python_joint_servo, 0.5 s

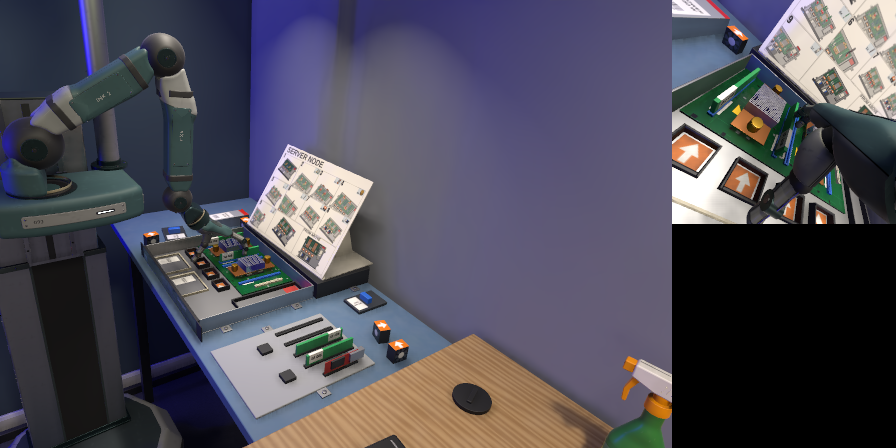R joints -82 49 135 -41 0, 102 407 881, 0 1 -100, 14 99 1, 96, tips 15 -27 114, 19 132 107, 4 121 116. Torso joints 766. Base. Camera 1226 -118 1548, -69 60 -40, 62 78 9
arm.servo_j([-1.431, 0.856, 2.348, -0.714, 0.004])
arm.gripper.move(0.096)
arm.move_thumb(0.015, -0.027, 0.114)
arm.move_index(0.019, 0.132, 0.107)
arm.move_middle(0.004, 0.121, 0.116)
torso.move(0.766)
base.move(0.000, 0.000, 0.000)

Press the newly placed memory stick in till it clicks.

arm.servo_j([-1.432, 0.753, 2.340, -0.528, -0.001])
arm.move_thumb(0.015, -0.028, 0.114)
arm.move_index(0.023, 0.104, 0.121)
arm.move_middle(0.004, 0.120, 0.116)
